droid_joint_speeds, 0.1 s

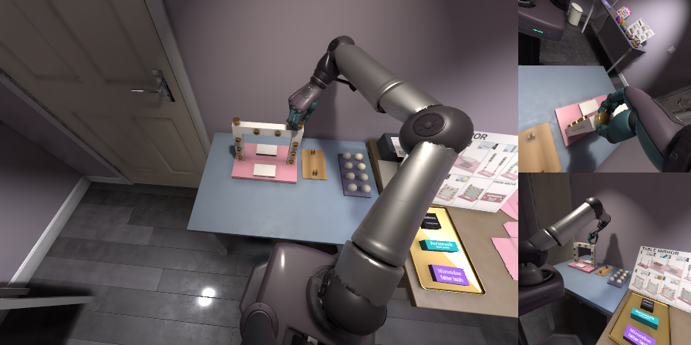R joints 6 55 54 54 -6 99 -108, 532 227 263, 0 0 -100, -81 58 0, 19, tips 14 30 125, 24 64 125, 6 63 125, -10 42 57, -21 41 52. Torso joints 634. Base. Camera 8 180 745, 49 19 -85, 36 -93 0

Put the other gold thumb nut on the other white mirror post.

[0.56, -0.65, -0.14, 1.05, 0.56, -1.56, 1.28, 0.96, 0.000, 0.000, 0.000, 0.000, 0.000, 0.000, 0.000, 0.000, 0.000, 0.000, 0.000, 0.000, 0.000, 0.000, 0.000, 0.000, 0.000, 0.000, 0.00]
